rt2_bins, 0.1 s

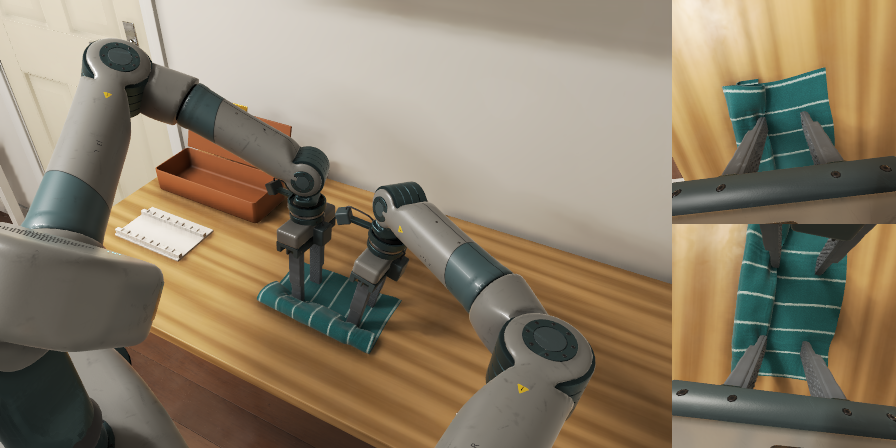R 563 213 17, -13 17 -98, 94 33 -7, 53. L 524 334 16, -7 -3 -100, 95 32 -7, 52. Base. Camera 74 -306 778, 50 61 -61, 77 -64 -1

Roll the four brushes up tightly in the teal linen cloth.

0 129 128 133 128 128 129 149 128 128 133 128 128 128 149 128 128 128
